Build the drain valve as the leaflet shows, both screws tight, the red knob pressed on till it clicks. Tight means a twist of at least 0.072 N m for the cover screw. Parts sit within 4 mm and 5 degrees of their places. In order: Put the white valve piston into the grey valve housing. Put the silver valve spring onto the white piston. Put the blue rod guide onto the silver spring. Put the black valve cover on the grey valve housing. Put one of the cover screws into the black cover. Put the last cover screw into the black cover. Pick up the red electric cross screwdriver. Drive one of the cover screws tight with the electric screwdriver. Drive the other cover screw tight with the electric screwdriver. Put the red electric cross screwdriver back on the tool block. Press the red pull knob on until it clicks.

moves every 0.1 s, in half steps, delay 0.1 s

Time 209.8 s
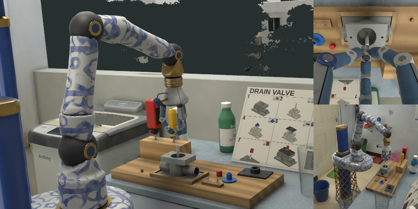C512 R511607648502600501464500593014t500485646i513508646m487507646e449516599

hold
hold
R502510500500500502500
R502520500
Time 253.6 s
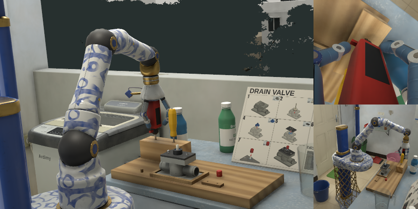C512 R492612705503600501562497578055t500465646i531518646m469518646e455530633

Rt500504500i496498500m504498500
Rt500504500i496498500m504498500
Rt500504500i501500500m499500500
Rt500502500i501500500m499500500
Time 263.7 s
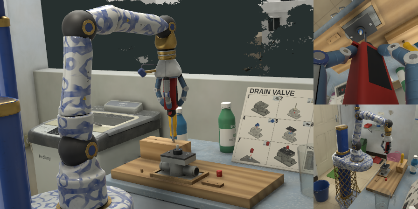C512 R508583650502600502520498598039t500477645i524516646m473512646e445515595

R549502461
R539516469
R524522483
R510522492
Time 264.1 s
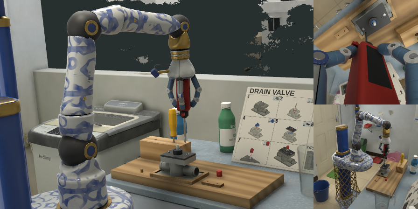C512 R518584642502600502520498598039t500476645i526515646m474513646e448515597

R503514496
R500504498500500500500i474487487m528494487
hold
hold
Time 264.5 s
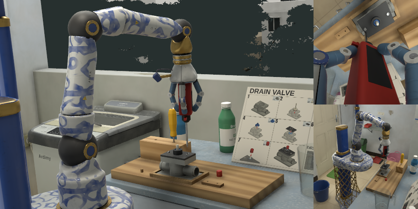C512 R519587642502600502520498598039t500477645i526515646m474514646e449515597

R498506498
R498514498502500498500
R499516496
R497514495502500498500
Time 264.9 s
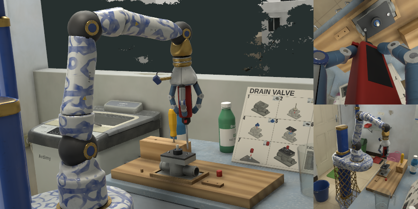C512 R519590641502600502520497598039t500477645i527514646m475514646e449515597

R496514497502500498500
R498512500
R500512500
R502512500t500511496i473489487m527493488
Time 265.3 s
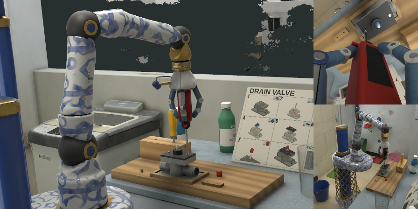C512 R518593641503600504520496598039t500477645i527514646m475514646e448515596

R502512500
hold
hold
hold
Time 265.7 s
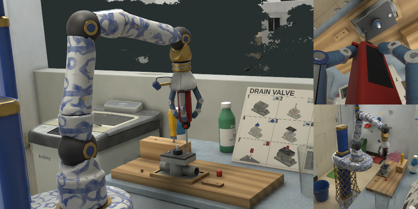C512 R518593641503600504520496598039t500477645i527514646m476514645e448515596

hold
hold
hold
Rt500510496i472490487
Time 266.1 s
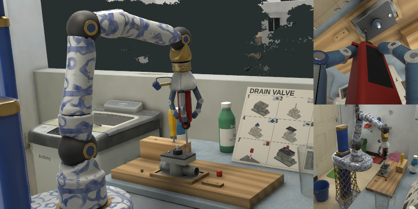C512 R518593641503600504520496598039t500477645i527514646m476514645e448515596

R500510500
hold
hold
R502510502
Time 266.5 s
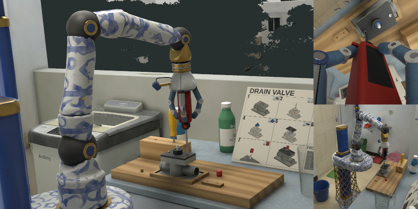C512 R518593641503600504520496598039t500477645i527514646m475514645e448515596

hold
hold
hold
R502510500
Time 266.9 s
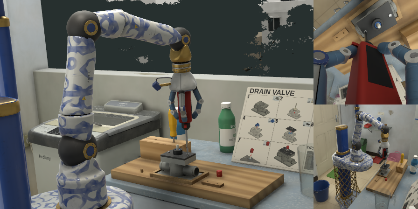C512 R518594641503600504520496598039t500477645i527514646m476514645e448515596

Rt501509497i471491487
hold
hold
hold
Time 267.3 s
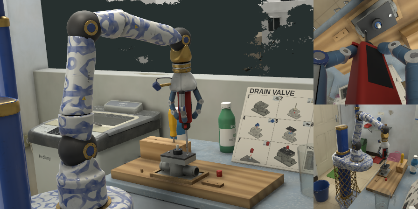C512 R518594641503600504520496598039t500477645i527514646m475514646e448515596

hold
hold
R500510500
hold
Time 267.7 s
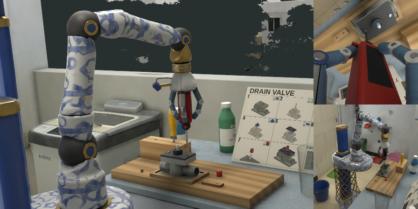C512 R518594641503600504520496598039t500477645i527514646m475514646e448515596

hold
hold
hold
hold
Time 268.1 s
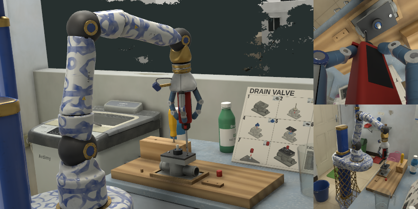C512 R518594641503600504520496598039t500477645i527514646m475514646e448515596

hold
hold
R502508502
Rt501508497i470492487
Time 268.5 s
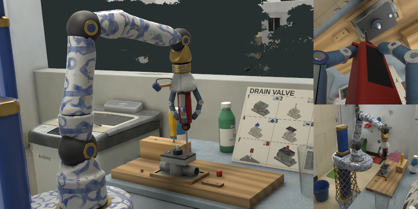C512 R518594641503600504520496598039t500477645i527514646m476515646e448515596

hold
hold
hold
R500508500t501508497i468495486m524490488
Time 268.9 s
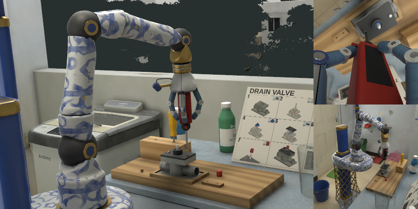C512 R518594641503600504519496598039t500477645i529512646m478517645e449515596

hold
Rt501508497i465499486m522485488
Rt501508497i465501486m521482488
Rt501508497i464502486m520479488
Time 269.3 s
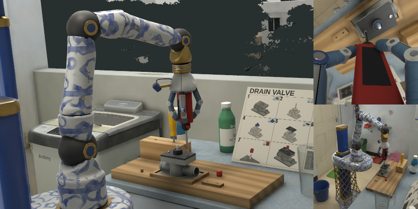C512 R518594641503600504518495598040t500477645i530509645m480522645e448515596

R502508502t501508497m519478488
Rt502509497i464503487
Rt502509497m519478488
Rt502509497m519477488
R502508500500502500500t502510496m518477488
R502506500500490500500t502510496
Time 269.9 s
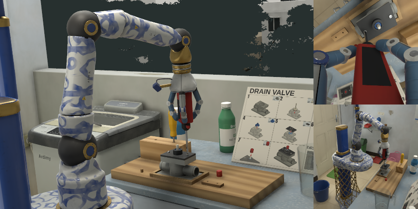C512 R518594641503600504517495598040t500477645i530509645m479520645e448515596

R502502500498476500500t502511496m518476488
R502500498498466500500t502511496i465503487
R504498499500464498500t502511495
R504494499500464498500t502511495m522481487
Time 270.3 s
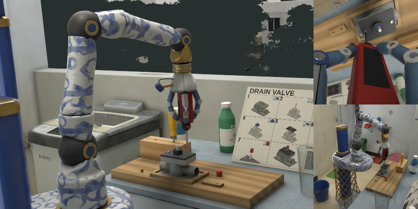C512 R518594641502600504496496600039t500476645i525513645m473515646e449515597

R504492499500464498500t502511495i470498487m524483487
R504490499500470498500t502511496i471495487m526485487
R502492498500480498500t501510496m527487487
R500496500500490500500t501510496i472492486m528488487
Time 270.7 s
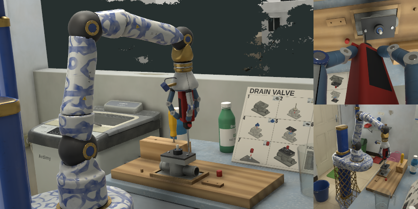C512 R519593641502600504472496596039t500477645i522517646m470511646e449515597

Rt501510496m529489487
Rt501510496i473491486
R500498498500500498500t501509496m529490487
hold
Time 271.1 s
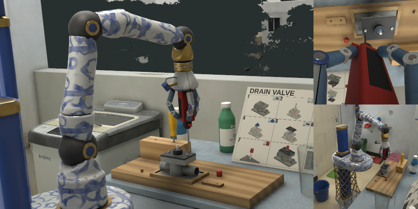C512 R519593641501600504470496595039t500477645i522517646m470512646e449515597

R498498500
R498494502t501509497i473490486m530491487
R497478505500502500500
R493460513500506500500
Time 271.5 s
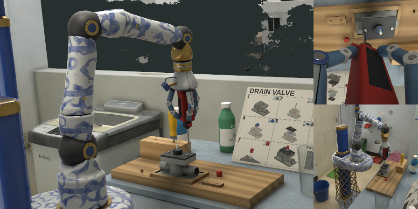C512 R519592641502600504470496595039t500477645i522516646m471512646e449515596

R484456536500516500500t501509496i474490486m530491486
R476460556500526502500t501509496
R471472570500532502500t501509496m531492486
R468484573500534500500i474490486
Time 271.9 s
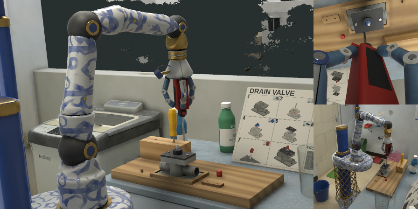C512 R515583650502600504484496599039t500477645i523516646m471513646e448515597

R466492577500536500500
R466498575500536502500i474490487m531492486
R468500575502534502500
R468500575502534500500
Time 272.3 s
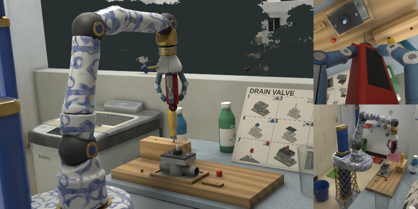C512 R508583667503600503510497599039t500477645i524515646m472514646e450517604

R466498575502536500500
R466498577500536500500m531492486e500516549
R468498575500534500500t500508497
R467498577502536500500
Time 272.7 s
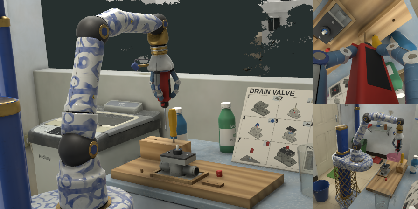C512 R501583683503600502536497593039t500477645i524515646m472514646e452519613

R468500573502536500500i474491487m531492486
R469504571502534500500
R473518562502528500500
R480530547502520500500
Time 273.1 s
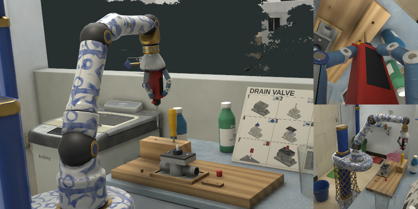C512 R494584699504600502559496581039t500477645i524515646m472515646e452525625

R491534525500512500500i473491487
R496532509
R500518502502502498500
Rm531492486
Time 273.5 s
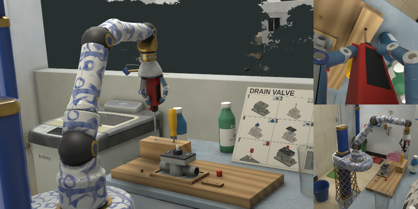C512 R492591705504600501565496576039t500477645i524514646m472515646e452528631

hold
hold
R498512500500504500500i474491487
R496526499500508498500m531493485
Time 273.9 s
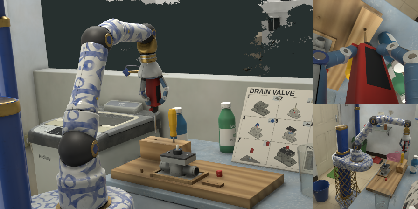C512 R492592705504600503565495575039t500477645i524514646m472515646e452527630

R496528501500508498500
R498522500t500507497i473491487
R500526498i473492487
R500534498
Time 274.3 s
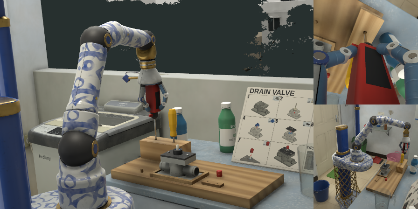C512 R492598705505600502569495572039t500477645i525514646m474516646e451527631

R498540500m530491486
R500540500
R500538500i472493487
R500532500
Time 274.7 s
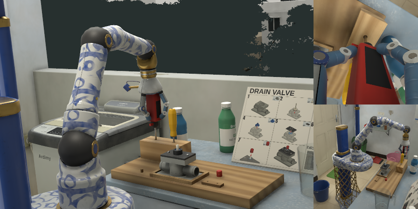C512 R492607705505600502569495573039t500477645i525514646m474516646e451528632

R498524500
R500516500
R500506498
R500500498
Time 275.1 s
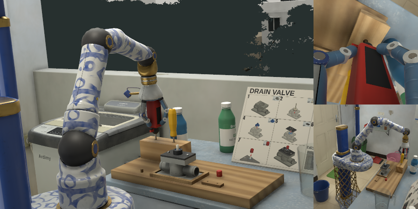C512 R491612705505600502569495573039t500477645i525514646m474516646e452529633

Rt500507498
Ri472494487
R500500500t500505498i480492491m523493490
Rt500502499i492498498m508498498
R500500500t500499500i500501500m499500500
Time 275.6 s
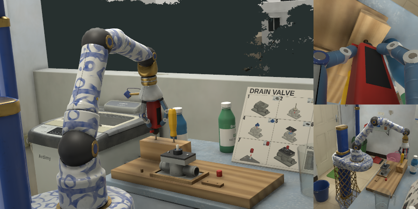C512 R491612705505600502569495573040t500476646i526513646m473516646e452529633

Rt500499500i500501500m499501500
Rt500498500i501501500m499501500
Rt500498500i501502500m499501500
Rt500492500i504504500m496503500
Rt500488501i509507500m491506500
R500498500t500489501i507505500m493504500
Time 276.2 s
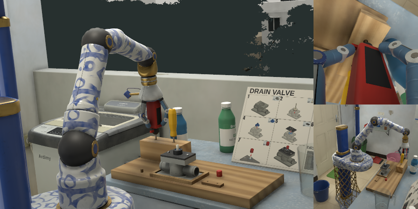C512 R491612705505600502568495573051t500470646i530516647m469518647e452529633

R500486500i504502500m497502500
R500470500t500497500m501499500
R500456500
R500446500t500499500i499500500
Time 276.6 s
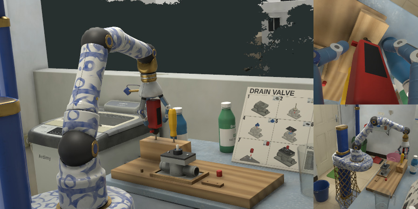C512 R491608705505600503569494573064t500461647i535520647m465520647e452528632

R500438500
R500434498
R500436498
R500440498
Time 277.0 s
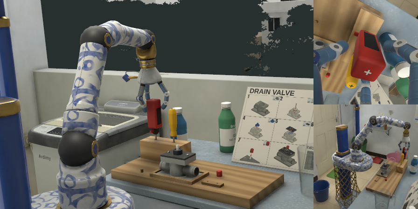C512 R492595705505600503569494573064t500461647i535520647m465520647e451527630

R506434493502498498500
R516428481505498495500
R534460454513498488500
R553506431521496480500
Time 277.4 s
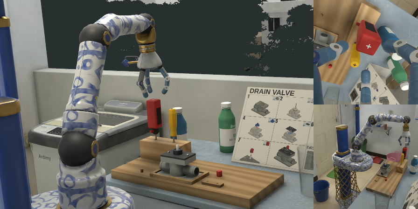C512 R494581702508599506568490573064t500460647i534520647m465520647e451525627

R560532419523494476500
R560538419523494476500
R562542421523494478500
R564542419521494480500
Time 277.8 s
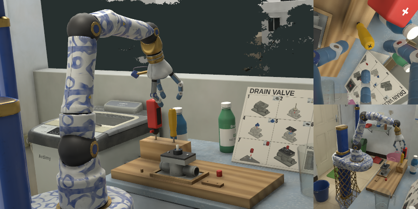C512 R507587686524594523561467572064t500460647i534520647m465520647e446517607

R562540421513494486500
R561540423
R565540426492496507500
R567538426483494515500
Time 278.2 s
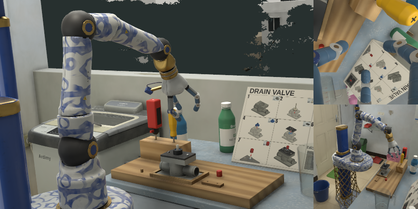C512 R521596668529590531555458572064t500460647i534520647m465520647e445515596

R566540428475494519500
R564542428473494523500
R561550433475494521500
R558562439475496519500e570536558
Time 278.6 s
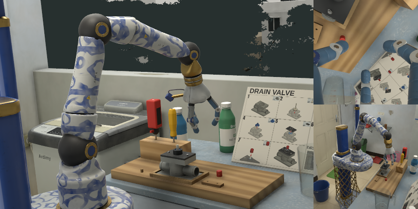C512 R534605652513598516556480580064t500460647i534520647m465520647e455518605

R548574449480498516500e565538552
R532580464485498511500
R521578476491498506500
R511570488
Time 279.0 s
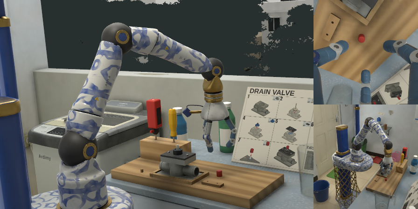C512 R543622641502600503556497583064t500460647i534520647m465520647e469526615

R503554495498500500500
R500540498
R500522500
hold
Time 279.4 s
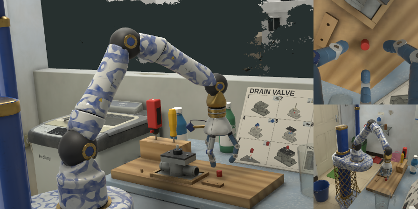C512 R544633640501600501555499583064t500460647i534520647m465520647e474530619

hold
hold
R500520498t500503500i498499500m502499500
R500540498t500508500i493496500m507496500
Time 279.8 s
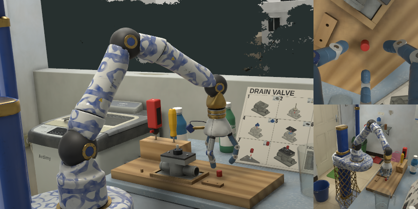C512 R544633640501600501556498583063t500460647i534520647m466520647e475530619

R500544498t500512500i490494500m510494500
R498534500t500512500i490494500m510494500
R500518500t500503499i496498499m504498499
Rt500509497i488493496m512493496
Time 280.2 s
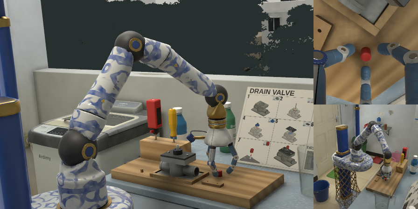C512 R544642640501600501556498583040t500473647i525514647m475514647e478533621

Rt500502500i497498500m503499500
Rt500506499i493496498m507496498
Rt500498502i502501502m498501502
Rt500502501i498499501m502499501
Rt500502501
Rt500504501i497498501m503498501
